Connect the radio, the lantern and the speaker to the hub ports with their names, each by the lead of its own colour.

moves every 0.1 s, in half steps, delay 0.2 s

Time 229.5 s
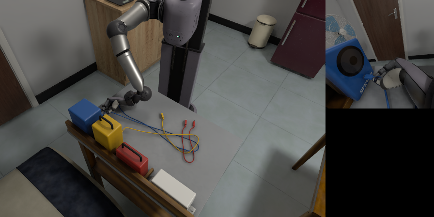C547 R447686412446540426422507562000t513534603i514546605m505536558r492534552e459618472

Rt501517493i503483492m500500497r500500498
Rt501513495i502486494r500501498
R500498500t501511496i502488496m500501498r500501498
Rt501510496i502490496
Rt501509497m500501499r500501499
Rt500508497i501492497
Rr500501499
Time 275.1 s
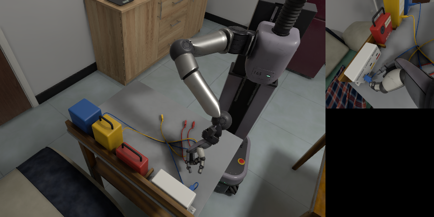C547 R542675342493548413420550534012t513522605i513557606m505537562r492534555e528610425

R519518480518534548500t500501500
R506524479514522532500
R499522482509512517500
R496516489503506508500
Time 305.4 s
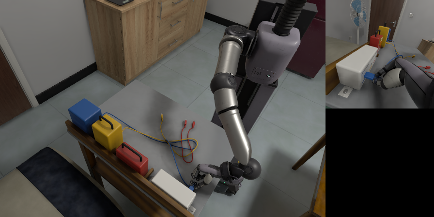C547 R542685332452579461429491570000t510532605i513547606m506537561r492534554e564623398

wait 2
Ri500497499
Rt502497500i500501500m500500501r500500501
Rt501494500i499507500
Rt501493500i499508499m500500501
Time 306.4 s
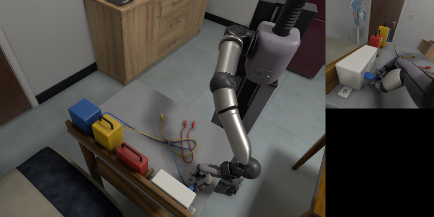C547 R542684332452579461429491570009t512524605i513555605m506537562r492534555e563623398

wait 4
R502494502
R505486503
R508472509
R513460516
R519448525e464464514
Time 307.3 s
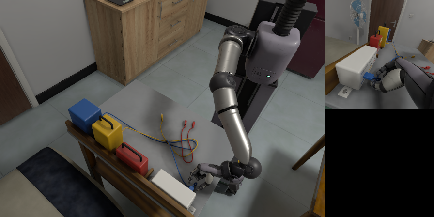C547 R542684333452579461429491570010t513523605i513555605m506537562r492534555e563622398

R524440534e462456513
R529436538
R529440538e482436511
R524456532e493442507
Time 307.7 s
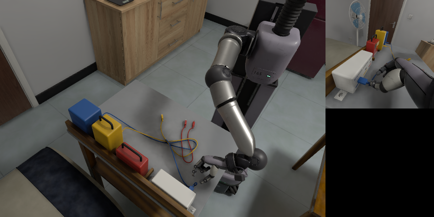C547 R545675337452579461429492570010t513523605i513556605m506537562r492534555e558616400

R514474520e497462507
hold
hold
hold
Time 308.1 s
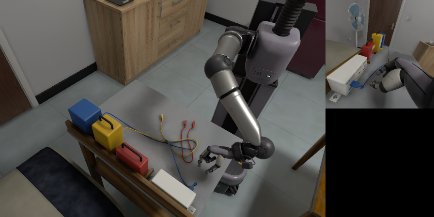C547 R548668341452578461429492570010t513523605i513556605m506537562r492534555e555607402

hold
R502498502t500496501i500505501m499500504
Rt499486502i500516502m499502517
Rt500475500i502525500m498519535
Rt500472498i505525498m498546537
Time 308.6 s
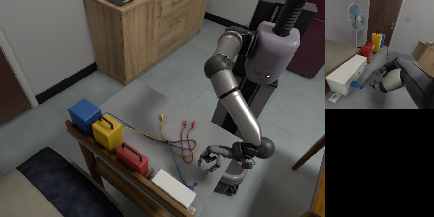C547 R548668341452579461429492570012t513522605i513557606m505537563r492534555e555607402

Rt500479497i505518497m501544523
Ri505509498m502533506
Rm502515500
hold
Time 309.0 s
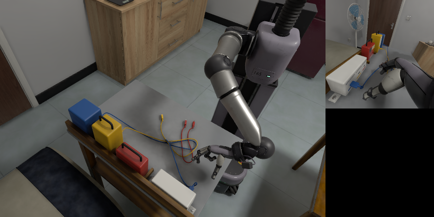C547 R548668341452579461429491570074t513493604i517586605m503575606r492534555e555607402

hold
R477498518497514496500t500509501i500496501m500496500e491486506
R447498536495530493500t500517502i500488501m500488500e478474516
R417496561490548488500t500515501i500487501e458468528
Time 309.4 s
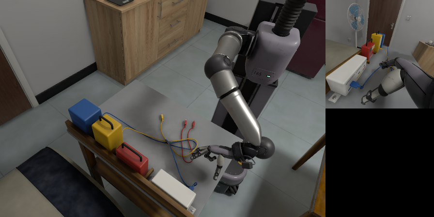C547 R548668341452579461429491570080t512489603i520589604m505589606r492534555e555607402

R402496576487560486500t500512500i500489500m500489500e442474541
R396498591487568484500t500511500i500490500m500489500e437476546
R399500599487574484500t500513500i500490500m500488500e432484554
R410502603487576482500t500513500i500489500m500488500e431488561
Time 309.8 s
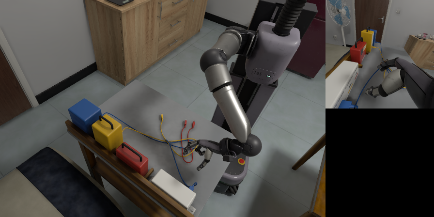C547 R537668350448580468446499584057t512506605i520575606m505577606r492534555e549603405

R421504605487576482500t500511500i500488500m500487500e428498567
R433506605489576482500t500511500i500487500m500487500
R443508605489576482500t500509500i500487500m500487500
R455510605491576481500t501509497i500494498m500495498
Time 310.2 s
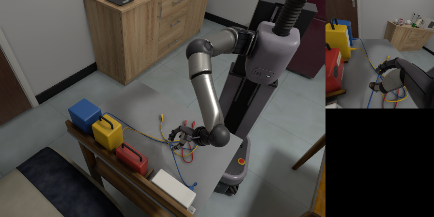C547 R521669367447583485487510599027t512521605i520561606m505561606r492534555e538600415

R465512604491576481500t500503499i500495499m500496499
R477512599493576481500t501510497i499494498m500494498
R484514594494576479500t502520491i498488496m499488495r500500498
R493514590496576478500t500498502i500501501m500500501r500500501
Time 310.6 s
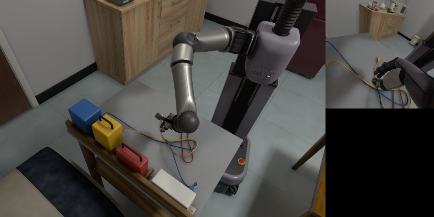C547 R512671385453588502532515593006t513531603i520550605m505551605r492534555e527602429

R503516585498576476500t500495502i501502501m500502501r500500499
R512514579498574474500t500492503i501503501m501504502r500500501
R517514572499572474500
R519518564499566474500
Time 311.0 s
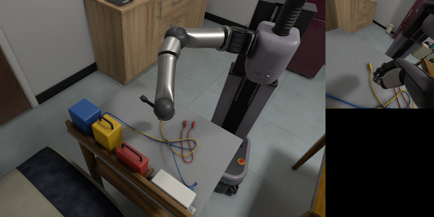C547 R510674401469594517571511569000t513535603i520547605m505546604r492534555e520605443

R519524551502558477500
R516532536501542482500
R512534522500528488500
R508526511
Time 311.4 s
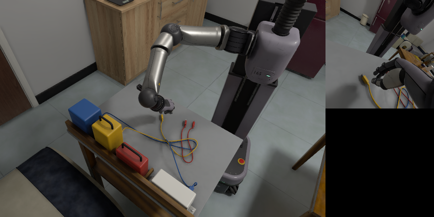C547 R514677413492597524593499536005t513531605i520548605m506548605r492534555e517609456

hold
hold
hold
hold
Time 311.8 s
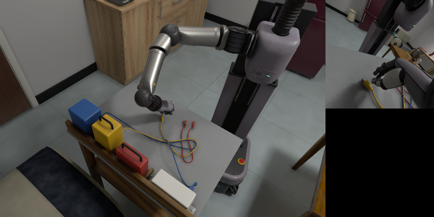C547 R515682416500597525597493525005t513531605i520549605m506548605r492534555e516611458

Rt498486500
hold
hold
hold
hold
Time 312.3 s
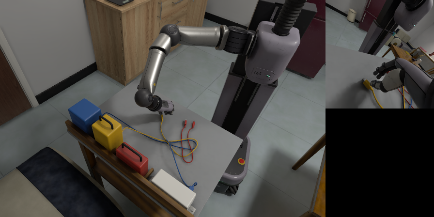C547 R515682416500597525597493525015t511521605i520549605m506548605r492534555e516611458

hold
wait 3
R500508498502514500500
R497518496502524500500
R497528496502528500500
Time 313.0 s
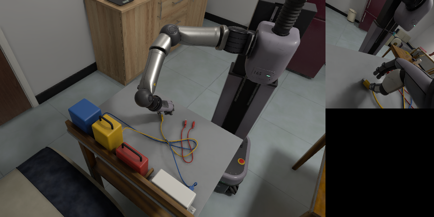C547 R515682416500597524597493525019t511517605i520549605m506548605r492534555e516611458

R500532498500524500500
R500532500500516500500
R500530500
R498522498
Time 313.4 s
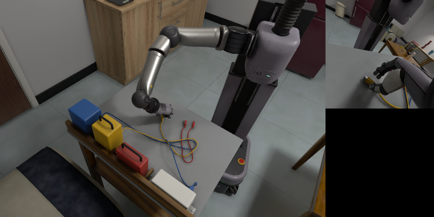C547 R515687415504597525599493510019t511517605i520549605m506548605r492534555e516612458

R496514499
R496506499
hold
hold
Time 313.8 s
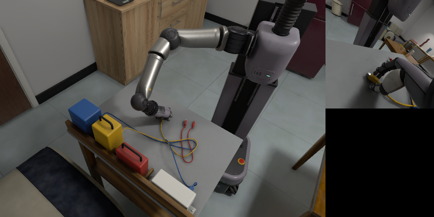C547 R514691415505597525599493508019t511517605i520549605m506548605r492534555e516614456

hold
Rt503519499
Rt503522498
Rt503522496
Rt503521493
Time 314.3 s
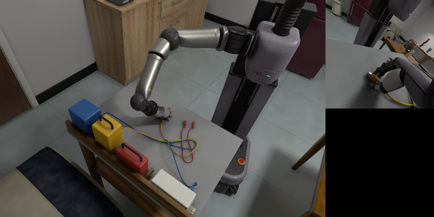C547 R514691415505597525599493508010t512526605i520549605m506548605r492534555e517614456

Rt504526489
Rt504528486i499496499
Rt504529483
Rt504527481
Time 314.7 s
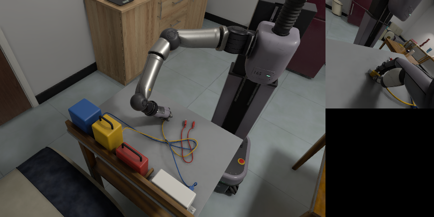C547 R514691415505597525599493508003t515539603i521555607m506554607r492534555e517614456

Rt503524482i498490498
Rt502521483
hold
hold
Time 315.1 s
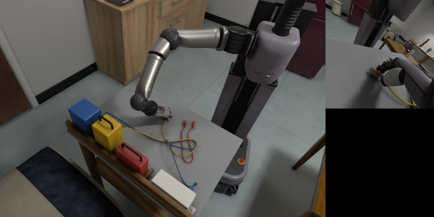C547 R514691415505597525599493508001t515545600i521560608m506558608r492534555e517614456

hold
hold
R502492502
R502480502
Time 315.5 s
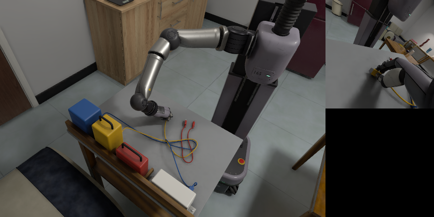C547 R514691415505597525599493508001t514546598i521560608m506559608r492534555e517614456

R502462500
R502448500
R502440500
R502444500
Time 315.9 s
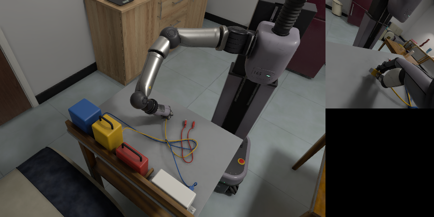C547 R514687415505597525599493508000t514547598i521560608m506559609r492534555e516613457

R502460502
hold
R502492500
hold
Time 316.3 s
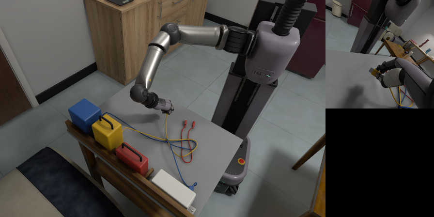C547 R514679415505597525599493508000t514547598i521560608m506559609r492534555e516611461

hold
hold
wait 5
Rt500499502i496490498m497490497
Ri496489498m497488497
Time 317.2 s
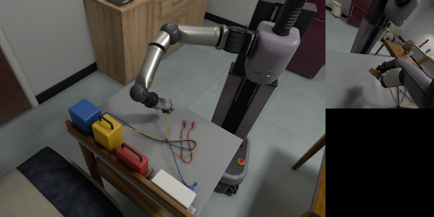C547 R514678415505597525599493508000t514547598i521560608m506559609r492534555e516611461

Rt500501501m498489497
Rt501507497i499493498m499494498
Rt500508496m499495498
Rt500508497i499494498
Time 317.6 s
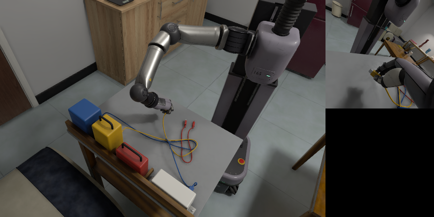C547 R514678415505597525599493508003t513539602i518556607m503555608r492534555e516611461

Rt500506498m500494498
hold
hold
hold
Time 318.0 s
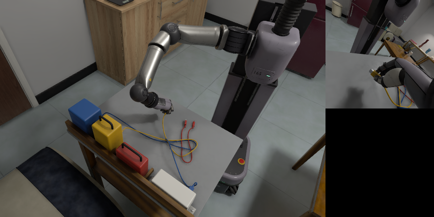C547 R514678415505597525599493508003t512539603i517556607m502555608r492534555e516611461

R496488487499484508500
R487478474497468517500
R481466459492450526500
R476460453489438532500
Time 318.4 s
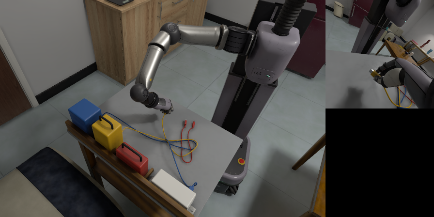C547 R513678414502597525599495512004t512539603i517556607m502554608r492534555e516610460

R475460452486430535500e507476468
R476464453484428535500
R480472457479428532500
R483478460475426531500
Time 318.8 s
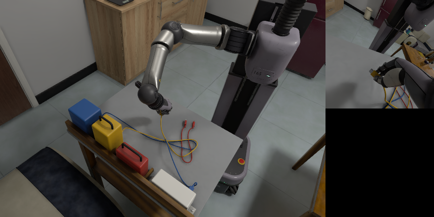C547 R508672406477596515588514546004t512539603i517556607m502554608r492534555e517606454

R492486463472426527500
R499492462470426524500
R511498458467428520500
R520500452464428516500
